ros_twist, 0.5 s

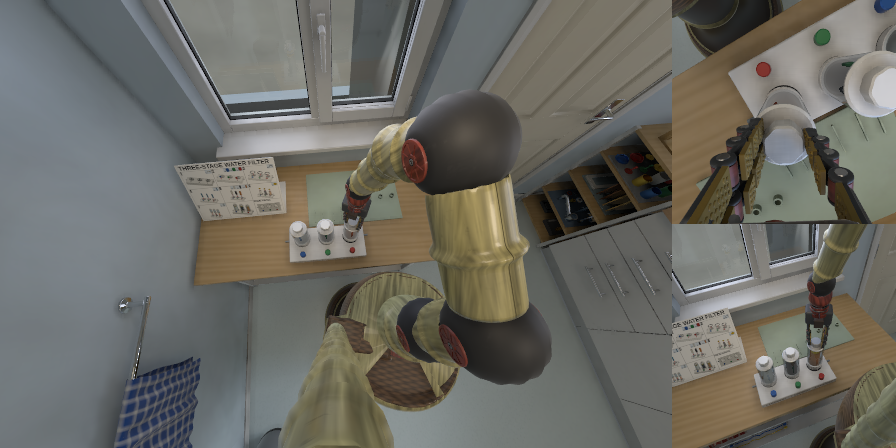R 374 204 220, 0 0 -100, 15 99 0, 40. Camera 29 205 1065, 35 7 -93, 20 -98 0

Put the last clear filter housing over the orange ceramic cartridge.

twist: {linear: {x: 0.001, y: 0.002, z: 0.000}, angular: {x: 0.00, y: 0.00, z: -2.20}}
gripper: {position: 0.031}
